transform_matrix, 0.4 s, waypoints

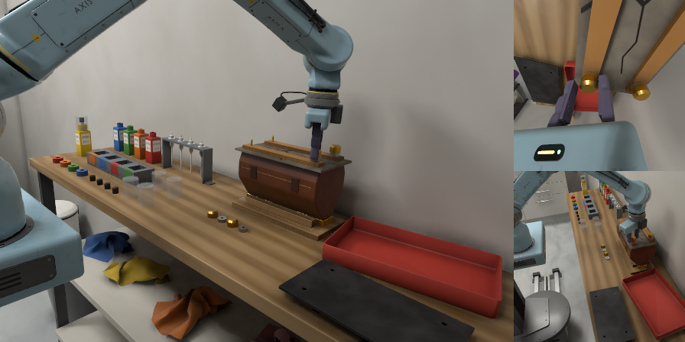R 610 -257 187, 0 1 -100, 89 46 1, 33. Base. Camera -26 -654 350, 72 63 -28, 67 -74 5
matrix: -0.455 0.890 0.001 0.610 0.890 0.455 0.010 -0.257 0.008 0.005 -1.000 0.187; gripper: 0.033
base: 0.000 0.000 0.000

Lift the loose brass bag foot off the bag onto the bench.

matrix: 0.463 0.886 0.000 0.611 0.886 -0.463 0.008 -0.269 0.008 -0.004 -1.000 0.187; gripper: 0.032
